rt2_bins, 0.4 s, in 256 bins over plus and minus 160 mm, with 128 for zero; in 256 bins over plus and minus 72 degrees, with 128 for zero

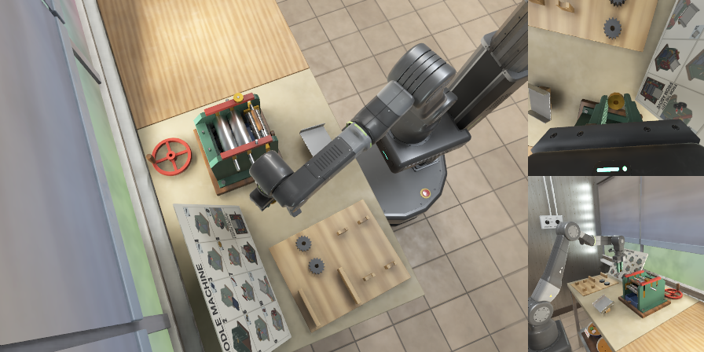R 642 119 166, 0 0 -100, 93 37 0, 28. Base. Camera 729 362 1144, -9 -30 -95, -93 37 -3

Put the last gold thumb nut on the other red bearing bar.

0 122 82 154 128 128 155 255 128 128 128
